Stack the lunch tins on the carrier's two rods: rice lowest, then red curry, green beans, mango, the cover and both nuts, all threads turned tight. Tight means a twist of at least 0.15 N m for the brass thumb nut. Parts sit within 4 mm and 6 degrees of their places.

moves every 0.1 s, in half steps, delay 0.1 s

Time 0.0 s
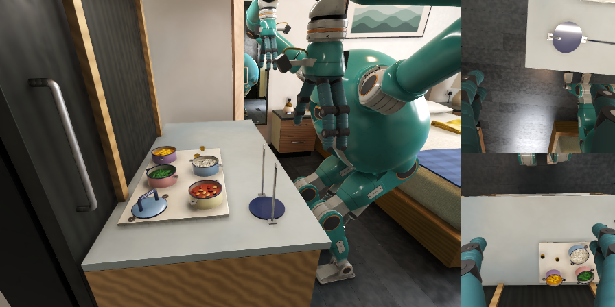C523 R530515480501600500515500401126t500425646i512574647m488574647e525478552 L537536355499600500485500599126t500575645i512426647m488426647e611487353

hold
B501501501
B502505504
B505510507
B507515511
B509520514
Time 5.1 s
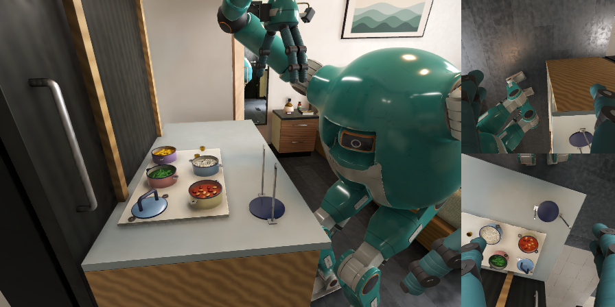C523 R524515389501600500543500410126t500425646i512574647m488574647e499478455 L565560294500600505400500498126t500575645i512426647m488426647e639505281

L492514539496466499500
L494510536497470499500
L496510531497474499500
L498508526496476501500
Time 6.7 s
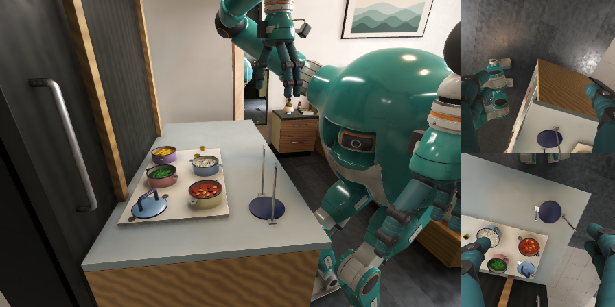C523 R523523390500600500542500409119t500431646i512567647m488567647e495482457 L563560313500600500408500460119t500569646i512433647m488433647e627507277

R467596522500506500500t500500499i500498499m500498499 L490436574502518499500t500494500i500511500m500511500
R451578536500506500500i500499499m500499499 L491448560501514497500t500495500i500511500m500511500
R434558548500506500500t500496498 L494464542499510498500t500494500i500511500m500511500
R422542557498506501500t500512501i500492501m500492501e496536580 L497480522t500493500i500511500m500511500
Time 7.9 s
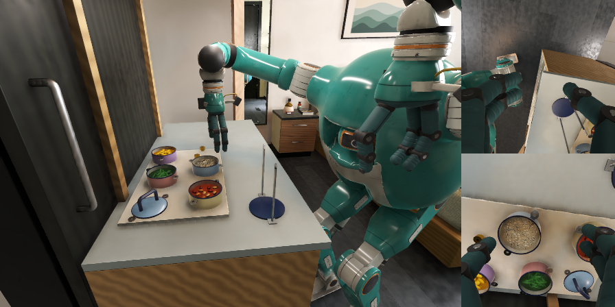C523 R483568419500600500530500405106t500438646i512561647m488561647e492506493 L560543333500600500403500475048t500539646i512474647m488474647e606504277

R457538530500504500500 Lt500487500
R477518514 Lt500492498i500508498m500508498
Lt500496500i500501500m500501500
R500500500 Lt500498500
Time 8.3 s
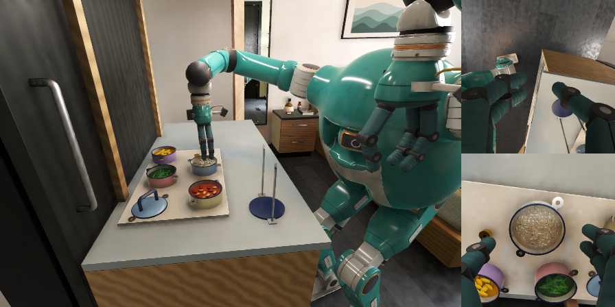C523 R474576425501600500528500404107t500438646i512561647m488561647e494510497 L560543333500600500403500475031t500526646i512478647m488478647e606504277

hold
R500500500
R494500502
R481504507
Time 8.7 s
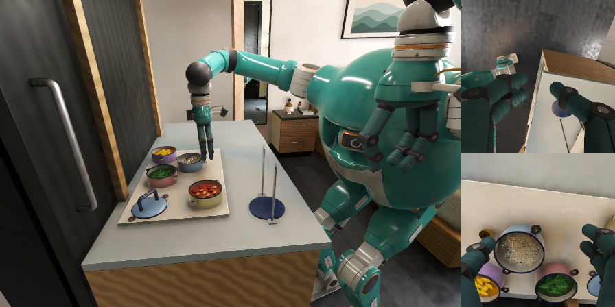C523 R474576426500600500528500404107t500438646i512561647m488561647e494510497 L560543333500600499403500475027t500523646i512479647m488479647e606504277

R467508514500498500500
R453514518
R452514519
R459512516501498502500
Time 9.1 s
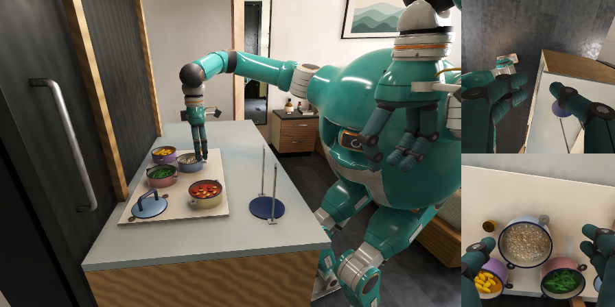C523 R467578428500600500529500404107t500438646i512561647m488561647e494511497 L560543333500600499403500475027t500523646i512479647m488479647e606504277

R472516512
R487534505e496506495
R496548501t500503500i500499500m500499500e496506495
R500550500t500511501i500493501m500493501
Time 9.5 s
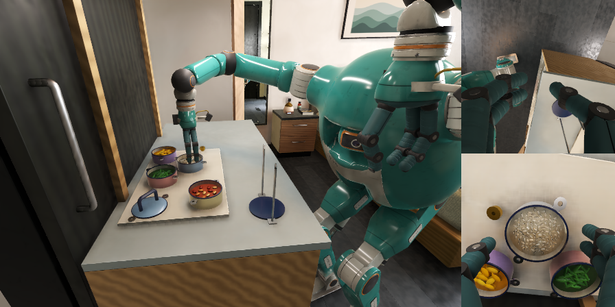C523 R461581431500600500530500405107t500438646i512561647m488561647e493513497 L560543333500600499403500475027t500523646i512479647m488479647e606504277

R502540499t500503500i500499500m500499500
R502522499t500510501i500493501m500493501
Rt500517500i500487501m500487501
Rt500520500i500485501m500485501
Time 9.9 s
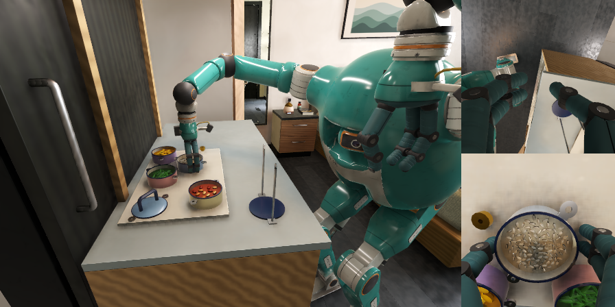C523 R461591431500600500530500405097t500444646i512558647m488558647e492515496 L560543333500600499403500475027t500523646i512479647m488479647e606504277

Rt500493499i500504499m500504499
Rt500488499i500508499m500506499
Rt500496499i500502499m500501499
Rt500517499i500486499m500487500
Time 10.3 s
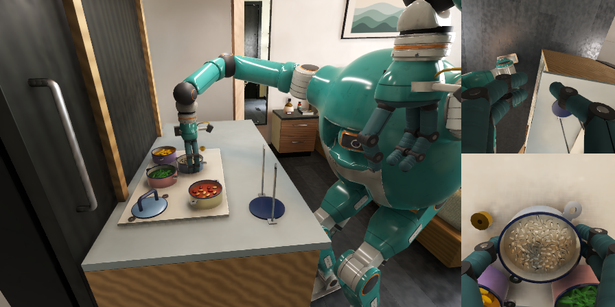C523 R461591431500600500530500405093t500445646i512555647m488556647e492515496 L560543332500600499403500475027t500523646i512479647m488479647e606504277

Rt500534497i500474499m500475500
Rt500506500i500498500m500501500
Rt500508500i500494500m500493500
Rt500522498i500483499m500482499
Rt500535493i500471497m500470497
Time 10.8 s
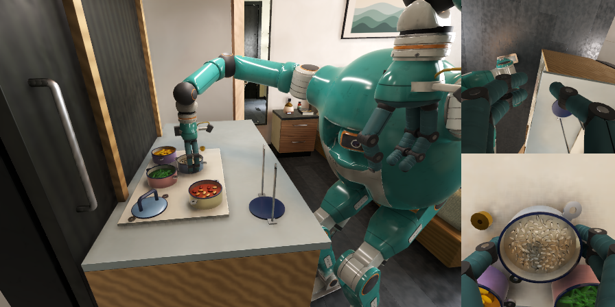C523 R461591431500600500530500405085t500450646i512551647m488553647e492515496 L560543333500600499403500475027t500523646i512479647m488479647e606504277

Rt500535494m500471498
Rt500537493i500471497m500470497
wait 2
R500474500
R501446497500502500500
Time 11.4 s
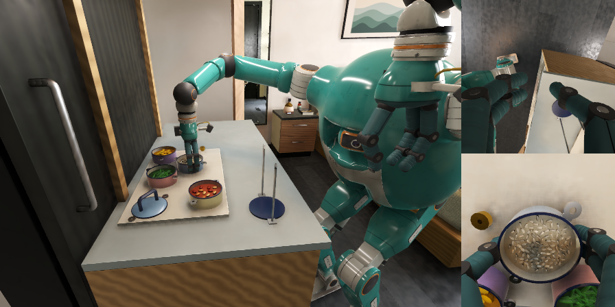C523 R461591431500600500530500405082t500451646i512549647m488552647e492515496 L560543333500600499403500475027t500523646i512479647m488479647e606504277

R509418490500514500500
R522402479500526500500
R537404466500534500500
R552418454500536500500
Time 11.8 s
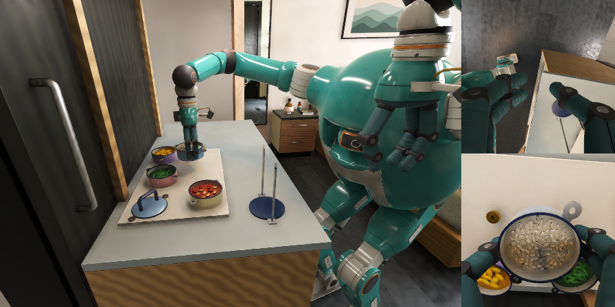C523 R463576429500600500520500402082t500451646i512549647m488552647e493510496 L560543333500600499403500475027t500523646i512479647m488479647e606504277

R561434445500536500500e493470467
R567442436498538501500e492466458
R572446433498538501500e489470451
R574448434499536498500e490470446
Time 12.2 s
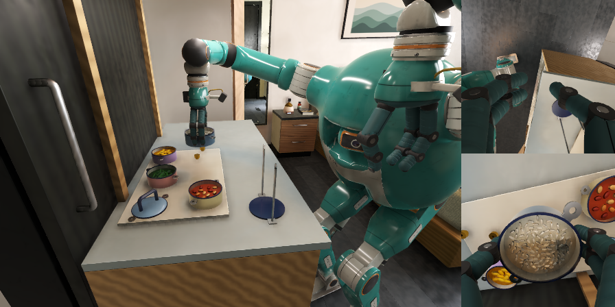C523 R475561417499600500492500400082t500451646i512549647m488552647e492504490 L560543333500600499403500475027t500523646i512479647m488479647e606504277

R572450434499536498500e493464439
R574454432500538500500
R577466429500538500500
R578478426497538499500
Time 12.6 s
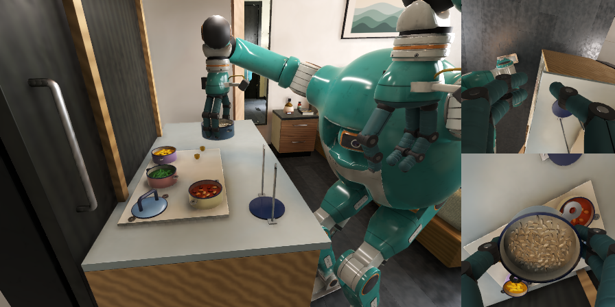C523 R491550402500600500466500406082t500451646i512549647m488552647e490497476 L560543333500600499403500475027t500523646i512479647m488479647e606504277

R577490424497538499500e504472420
R577496424500536500500e509470412
R574498427500534500500e514474413
R568502434498532501500e517480422
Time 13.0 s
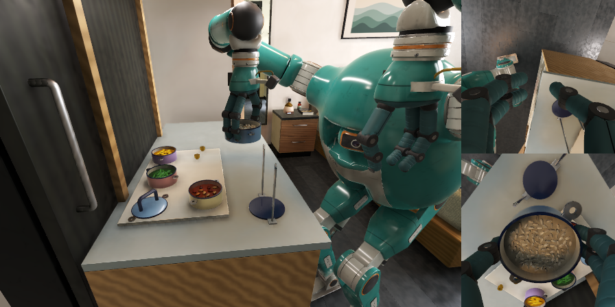C523 R506548388500600500444500417082t500451646i512549647m488552647e491491458 L560543333500600499403500475027t500523646i512479647m488479647e606504277

R547512454497524499500e512492445
R526518476499512498500e506500468
R509512490
R501504497500502500500
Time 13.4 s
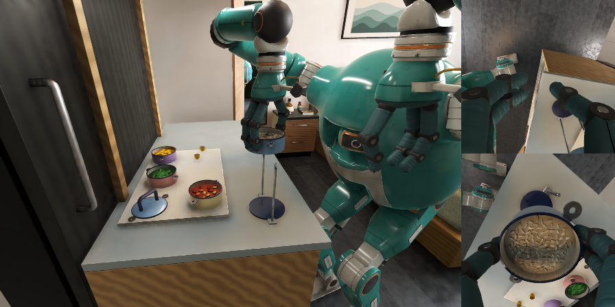C523 R518550376500600500428500430082t500451646i512549647m488552647e493488445 L560543332500600499403500475027t500523646i512479647m488479647e606504277

R500498500
hold
R503498501
R508508499500498500500
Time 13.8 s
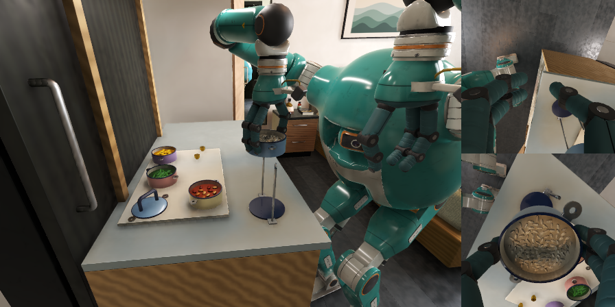C523 R519551375500600500427500431082t500451646i512549647m488552647e493489445 L560543332500600499403500475027t500523646i512479647m488479647e606504277

R513520495503496501500
R511528496
R504530499
R500526500
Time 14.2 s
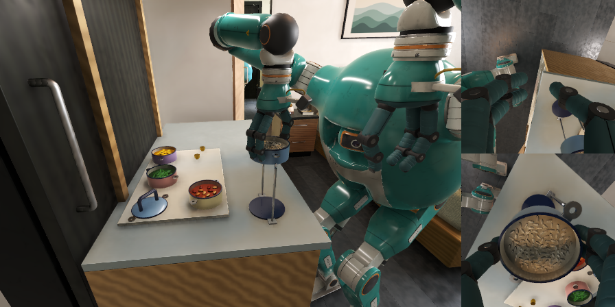C523 R521556375500600501428501430082t500451646i512549647m488552647e493490442 L560543332500600500403500475027t500523646i512479647m488479647e606504277

R500520500
R500514500
R500512500
hold
